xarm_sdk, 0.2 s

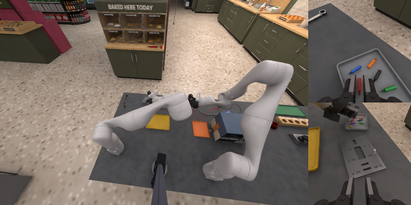R 519 -110 87, 12 82 -57, 99 -15 0, 16. L 527 215 40, 44 61 -66, 81 -58 0, 10. Camera -86 17 820, 61 14 -78, 22 -98 0
right.set_servo_cartesian([519.2, -110.3, 86.8, 179.9, -55.5, 81.8])
right.set_gripper_position(161)
left.set_servo_cartesian([527.4, 215.1, 40.4, 179.9, -48.6, 54.6])
left.set_gripper_position(99)

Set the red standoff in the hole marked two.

right.set_servo_cartesian([519.2, -110.3, 87.0, 179.8, -55.5, 81.8])
left.set_servo_cartesian([527.2, 216.1, 32.4, 179.9, -48.6, 54.6])
